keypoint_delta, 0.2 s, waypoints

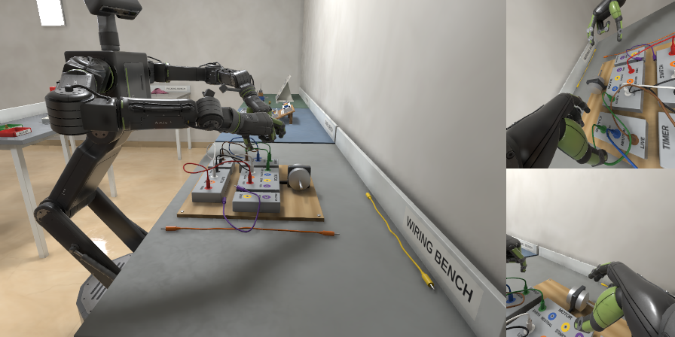R 32 222 892, 26 77 59, 90 -41 14, 79, tips 15 1 125, 23 94 126, 6 97 125, -10 40 66, -21 39 60. L 20 259 1170, 7 100 -4, -63 8 77, 52, tips 15 0 124, 15 -90 124, 6 -43 74, -10 -40 66, -21 -39 60. Base. Camera 407, 0 33 94, 100 0 0

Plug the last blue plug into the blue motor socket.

R501498519517490507488509493t500511500i500489500m500488500r500500500l500500500 L504504521511498491487501509t500489489i501512486m500500501l501500500 B500500500
